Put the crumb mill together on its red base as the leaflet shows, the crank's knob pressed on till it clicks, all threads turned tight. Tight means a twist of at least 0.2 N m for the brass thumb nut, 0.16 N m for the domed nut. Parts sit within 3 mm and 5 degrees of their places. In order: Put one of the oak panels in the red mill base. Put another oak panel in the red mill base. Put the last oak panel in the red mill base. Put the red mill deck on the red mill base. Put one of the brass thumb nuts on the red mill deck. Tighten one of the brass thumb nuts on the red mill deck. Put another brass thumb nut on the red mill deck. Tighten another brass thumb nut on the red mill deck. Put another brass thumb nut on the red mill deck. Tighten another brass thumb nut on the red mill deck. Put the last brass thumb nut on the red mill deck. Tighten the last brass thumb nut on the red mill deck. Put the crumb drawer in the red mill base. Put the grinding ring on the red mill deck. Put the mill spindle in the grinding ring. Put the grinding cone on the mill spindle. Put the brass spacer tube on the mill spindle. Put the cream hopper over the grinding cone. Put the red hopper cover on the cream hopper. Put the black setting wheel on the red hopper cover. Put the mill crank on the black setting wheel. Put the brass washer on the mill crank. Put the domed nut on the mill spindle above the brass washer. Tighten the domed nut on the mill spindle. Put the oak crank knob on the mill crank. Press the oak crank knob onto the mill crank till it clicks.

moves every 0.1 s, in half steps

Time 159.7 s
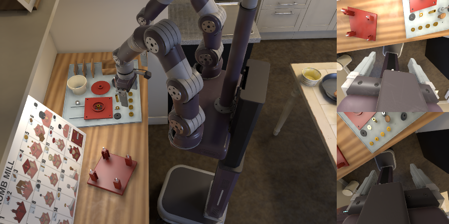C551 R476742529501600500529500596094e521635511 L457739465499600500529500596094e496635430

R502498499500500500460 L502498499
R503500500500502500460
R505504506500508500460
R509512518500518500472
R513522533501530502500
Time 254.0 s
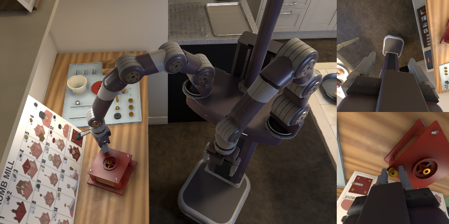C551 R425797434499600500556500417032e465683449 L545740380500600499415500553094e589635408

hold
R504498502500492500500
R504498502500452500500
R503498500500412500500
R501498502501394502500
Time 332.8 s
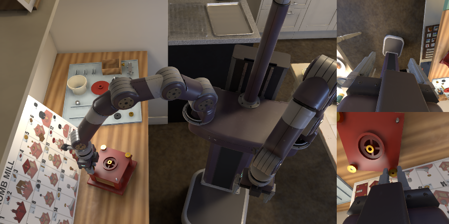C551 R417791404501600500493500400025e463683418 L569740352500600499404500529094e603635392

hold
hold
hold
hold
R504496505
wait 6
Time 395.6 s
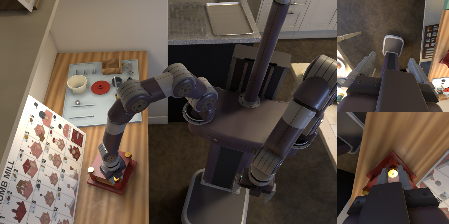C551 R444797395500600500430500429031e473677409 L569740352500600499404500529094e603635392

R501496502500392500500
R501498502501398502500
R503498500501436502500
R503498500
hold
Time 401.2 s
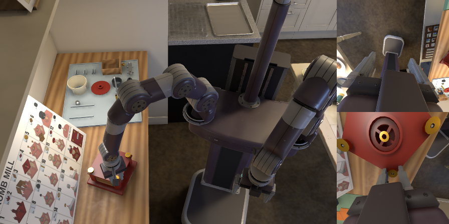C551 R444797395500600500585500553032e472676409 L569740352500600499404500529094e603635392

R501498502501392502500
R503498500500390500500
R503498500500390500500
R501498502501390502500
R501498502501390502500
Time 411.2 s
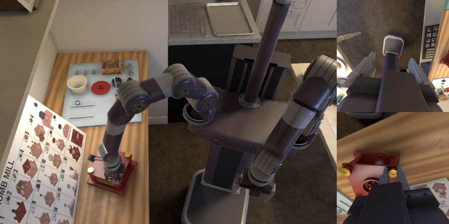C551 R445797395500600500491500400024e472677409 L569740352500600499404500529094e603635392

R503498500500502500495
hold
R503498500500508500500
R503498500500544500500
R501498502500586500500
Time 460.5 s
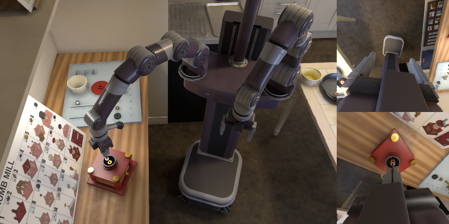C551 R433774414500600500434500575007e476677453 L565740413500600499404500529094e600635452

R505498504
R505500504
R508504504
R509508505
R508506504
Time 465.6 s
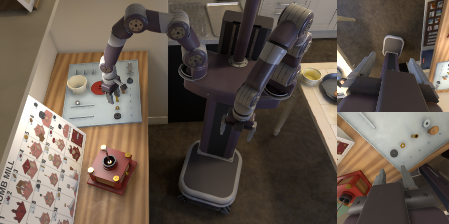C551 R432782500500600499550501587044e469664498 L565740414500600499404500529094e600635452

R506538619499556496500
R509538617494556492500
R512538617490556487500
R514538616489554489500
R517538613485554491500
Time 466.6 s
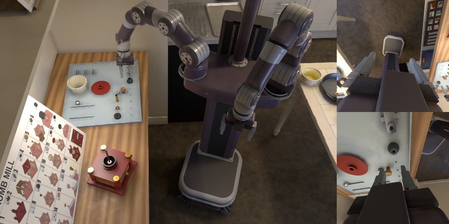C551 R441801557503596471600500510044e471690547 L565739414500600499404500529094e600635452

R517520558492528499500
R513512536496518501500
R508506519498510501500
hold
hold
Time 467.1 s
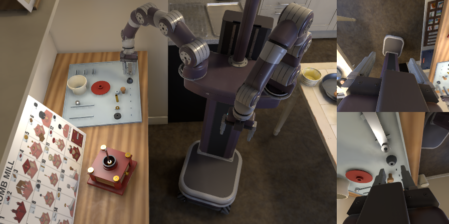C551 R443805566498594466600500494044e475697555 L565739414500600499404500529094e600635452

R502498499
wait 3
R500498497
R501498494
hold
hold
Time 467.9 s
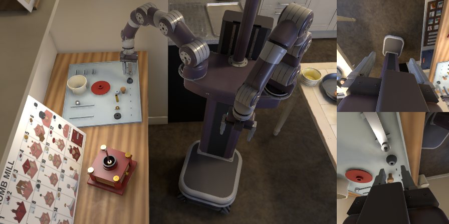C551 R443805566498594466600500494044e475696554 L565739414500600499404500529094e600635452

hold
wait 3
R502504499
R502512499
R499524498
R498534497
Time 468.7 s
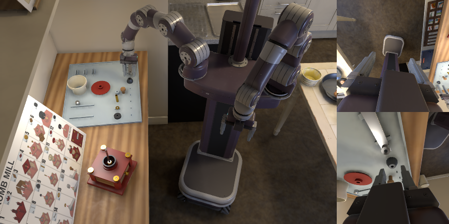C551 R443809566498594466600500494044e475699555 L565739414500600499404500529094e600635452

R500536497
R500530500
R502520499
R503510498
hold
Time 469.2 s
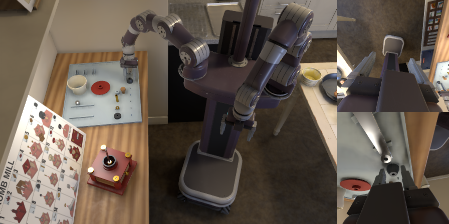C551 R443816566498594466600500494044e474706555 L565739414500600499404500529094e600635452

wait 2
R502498499500500500460
R502498499500500500460
R502498499500500500467
hold
R500496497
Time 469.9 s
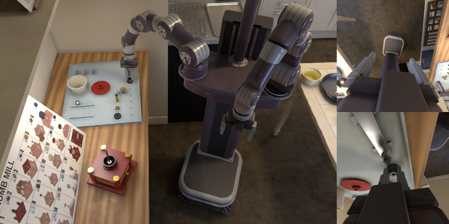C551 R443816566498594466600500494023e474706555 L565739414500600499404500529094e600635452

R500492497
R502480499
R502464499
R498454484503500500500
R491446459507498499500
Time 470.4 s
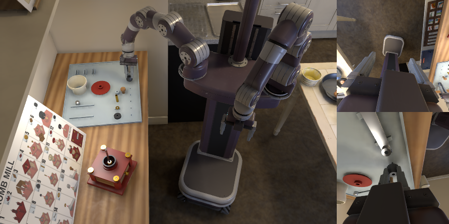C551 R442809564498594467600500494023e474699554 L565739414500600499404500529094e600635452

R486444433512496499500
R480448412514496499500
R478452396517494499500
R477456389517492499500
R477456386517492499500
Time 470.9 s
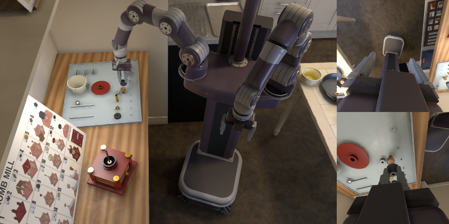C551 R437796540500598482600500499023e468679534 L565740414500600499404500529094e600635452

R480458386517492499500
R482458385518490501500
R485458383517490502500
R486458381511492501500
R489458382506492501500
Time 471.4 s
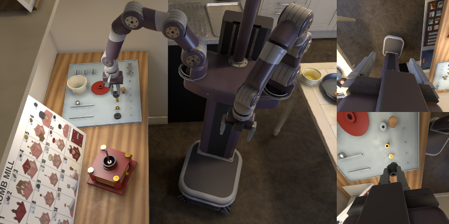C551 R432786512500600498600500507023e467667506 L565740414500600499404500529094e600635452

R491456381502490499500
R495458382497490500500
R498458380492492499500
R500458379488494497500
R500458376482494496500
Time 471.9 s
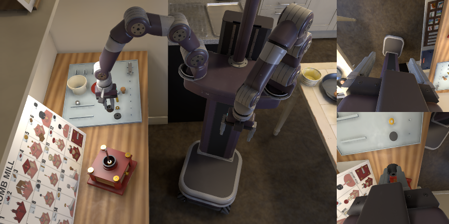C551 R429774475501600497599500515023e471661487 L565740413500600499404500529094e600635452

R503456376478494497500
R506456374476496496500
R508456377476496496500
R511456380476496496500
R513458386479498496500
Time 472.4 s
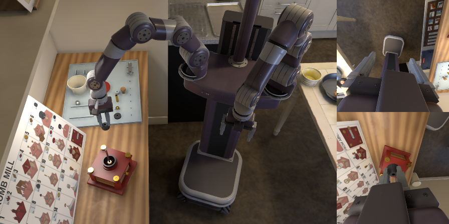C551 R431763441504597478598500519023e475659476 L565740413500600499404500529094e600635452

R513466399482500496500
R510476419483500498500
R506488445486500498500
R503494468
R502498486
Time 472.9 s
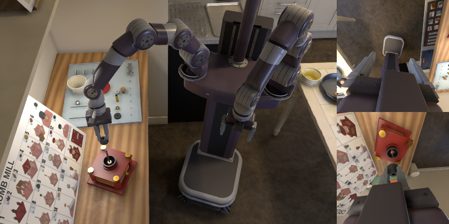C551 R433758422507594467598500519023e476661469 L565740413500600499404500529094e600635452

R502498496
hold
hold
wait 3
R504496505
hold
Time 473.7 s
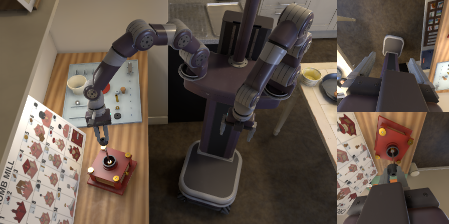C551 R433759421507594467598500519023e476661469 L565740413500600499404500529094e600635452

hold
hold
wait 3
R503498498
R505500491
R508502481
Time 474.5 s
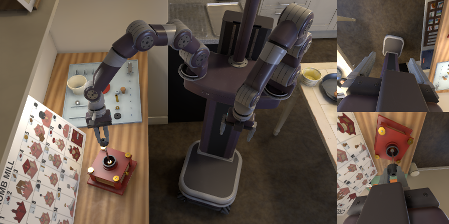C551 R433759420507594467598500519023e476662469 L565740414500600499404500529094e600635452

R512502476
R510500480
R507498487497500500500
R505500496
R503502500
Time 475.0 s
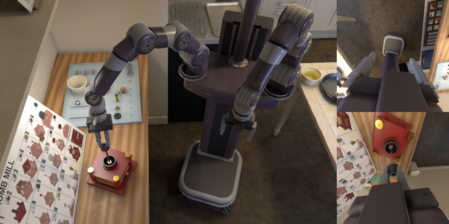C551 R434760415507594466598500519023e476663466 L565740413500600499404500529094e600635452

R502508503
R504512502
R503514500
R503514500
R502508503
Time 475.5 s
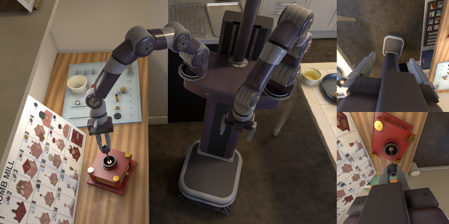C551 R434764415507594466598500519023e475665465 L565740413500600499404500529094e600635452

R502504503
hold
hold
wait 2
R503502500
R503512500
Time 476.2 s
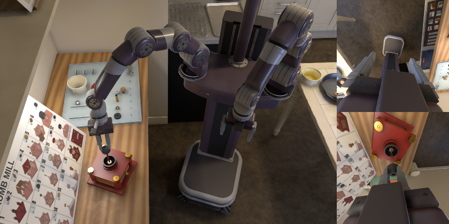C551 R434766415507594466598500519023e475666465 L565740413500600499404500529094e600635452

R504526502
R501540502
R501550502
R501552502
R502550503
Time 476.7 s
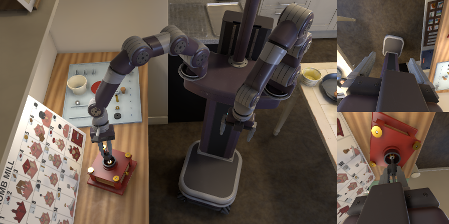C551 R434779415507594466598499520023e471674463 L565740413500600499404500529094e600635452

R504550502
R504546502
R503536500
R501522502
R502510503
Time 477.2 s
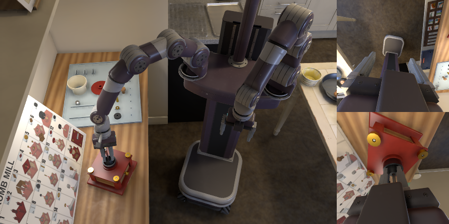C551 R434789415507594466598500519023e469683461 L565740413500600499404500529094e600635452

R502502503
hold
hold
R504502502503502500511
hold
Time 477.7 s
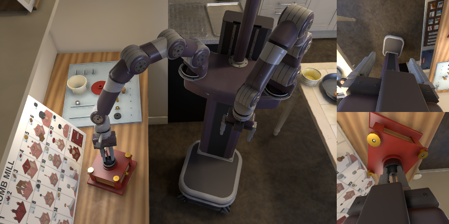C551 R434789415506594466598500519034e469683461 L565740413500600499404500529094e600635452

R504502502500500500500
hold
hold
R502498503
R502492506
R501478512
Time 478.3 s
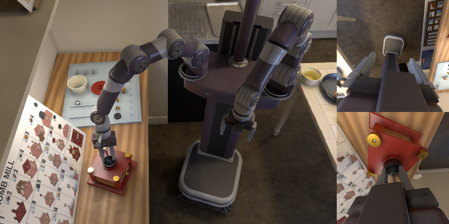C551 R434789416507594466598500519034e469682461 L565740413500600499404500529094e600635452

R501462514
R501446517
R499432521
R498416524
R498412530
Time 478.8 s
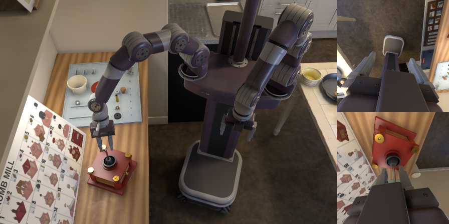C551 R433773421506594466598500519034e472670466 L565740413500600499404500529094e600635452

R496440554504506499500
R493480582508514501500
R486512599510522500500
R483534612512526499500
R481544616513528500500
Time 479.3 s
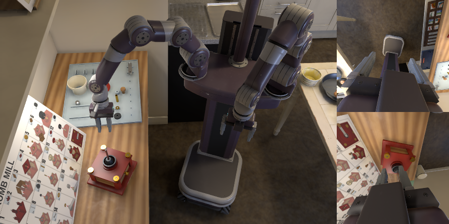C551 R430770443501596471600500504034e472663478 L565740414500600499404500529094e600635452

R479546617513528500500
R481544616513530500500
R485546618514532499500
R485544618513530497500
R487544617512530499500
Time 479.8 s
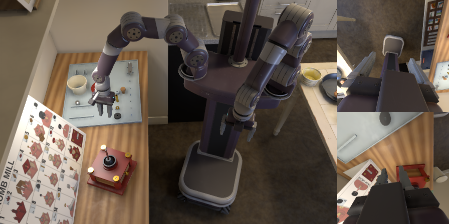C551 R425782474497598482597499476034e466668491 L565740413500600499404500529094e600635452

R491544619513532497500
R498544618513532497500
R505544618512532496500
R512544617512534496500
R522542610512532496500
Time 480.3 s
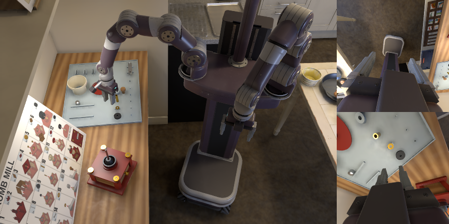C551 R424795506497600493585499448034e460676507 L565740414500600499404500529094e600635452

R527538600509528495500
R527532583509524495500
R522524561508518497500
R515516539506512498500
R509508521
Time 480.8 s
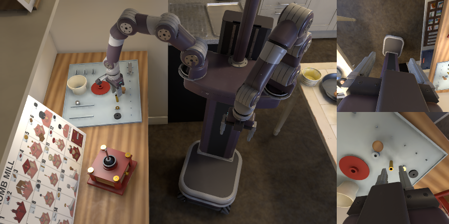C551 R430803525500600498574499433034e460682518 L565739414500600499404500529094e600635452

R505502509502502499500
hold
R501498502
hold
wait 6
R503498498
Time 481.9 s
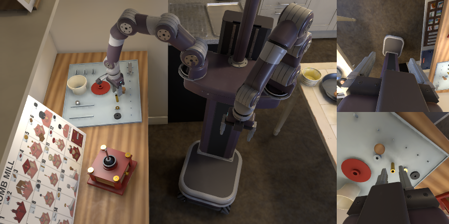C551 R430803527500600500573499431034e460683519 L565740414500600499404500529094e600635452

hold
R502498499
hold
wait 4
R499502498
R495510496501500502500
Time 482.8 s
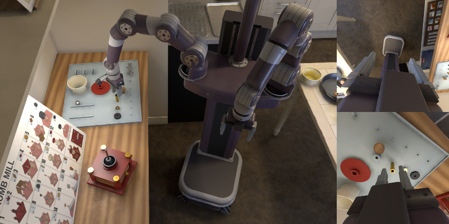C551 R430804526500600500573500431034e459683519 L565740414500600499404500529094e600635452

R492524496
R494534495
R498536497
R500532500
R503522500
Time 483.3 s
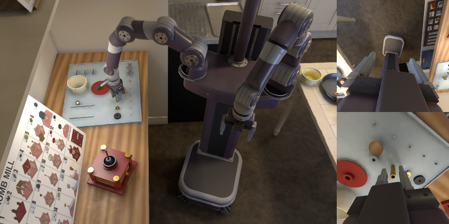C551 R428813526500600500573500431034e457691519 L565740414500600499404500529094e600635452

R503508500
R503502500
hold
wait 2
R502498499500500500466
hold
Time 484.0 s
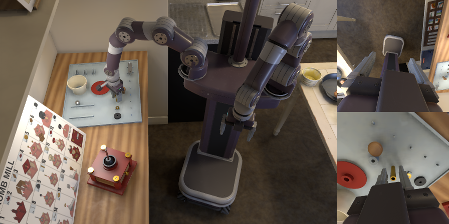C551 R428814526500600500573500431025e457693519 L565740414500600499404500529094e600635452

hold
hold
R501494502
R501490502
R502482499
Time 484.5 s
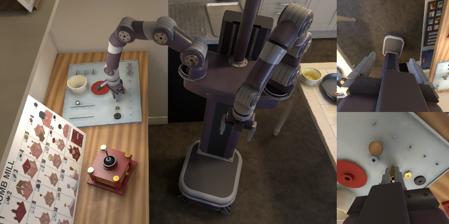C551 R428813526500600500573500431013e457692519 L565740414500600499404500529094e600635452

R503470498
R499464483500496500500
R490468455500488500500
R484480424500480500500
R484492401500474500500
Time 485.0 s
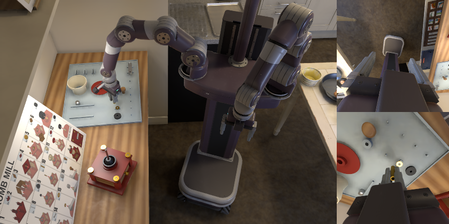C551 R426806513500600501580501440013e457686511 L565739414500600499404500529094e600635452

R487496389498470501500
R495498380497468500500
R507498378497466500500
R518496380498466501500
R529496384498468501500
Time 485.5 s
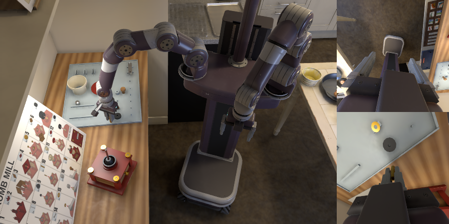C551 R426806484500600501594501465013e457686489 L565740414500600499404500529094e600635452

R536498393497470500500
R539498409499474498500
R533498431499480498500
R524500453497486500500
R516500472497492500500
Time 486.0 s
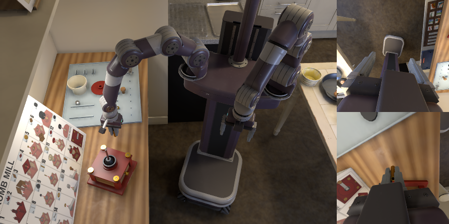C551 R434806461500600500599500487013e462686473 L565740413500600499404500529094e600635452

R510498487500496500500
R505496496500498500500
hold
R502498503
hold
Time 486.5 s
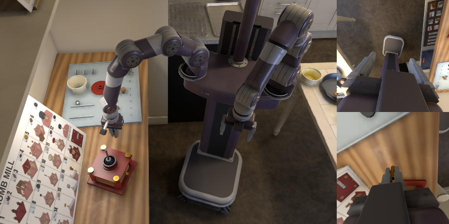C551 R435806460500600500599500488013e463685472 L565740413500600499404500529094e600635452

B504498496
B514493484
B527487468
B538481456
B545476448
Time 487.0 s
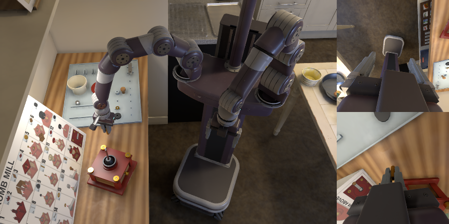C551 R421806465500600500597500477013e452686474 L546739405499600499408500539094e587635442

B547475447
B543478451
B534483460
B521489475
hold
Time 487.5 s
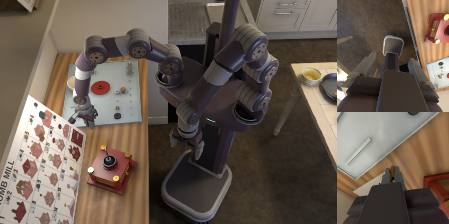C551 R401807474500600500593500463013e433685479 L516740396500600500415500552094e561635426

hold
hold
hold
hold
hold
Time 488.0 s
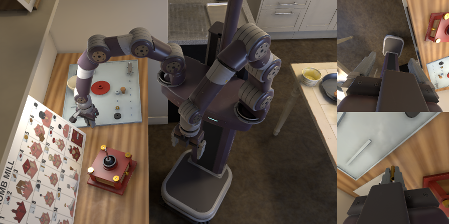C551 R402806474500600500593500464013e432686479 L517740397500600500415500552094e560635426

hold
hold
R508490497
R510486490500496500500
R516476475500492500500
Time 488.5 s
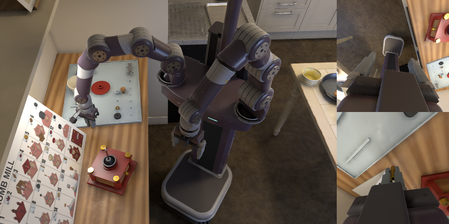C551 R404804472500600500594500466013e433684478 L517740397500600499415500552094e560635426

R522462460500488500500
R534446446500482500500
R544432433499478498500
R548426425499476498500
R550422418499472498500
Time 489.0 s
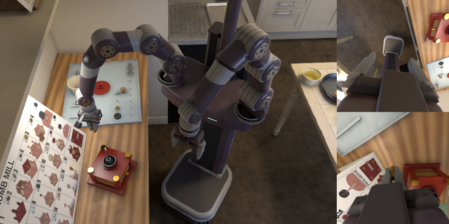C551 R413788455499600500599501484013e443670468 L517740397500600499415500552094e560635426

R550420418500472497500
R549418416500472497500
R550420418499472498500
R552420417499472498500
R550422421499474498500
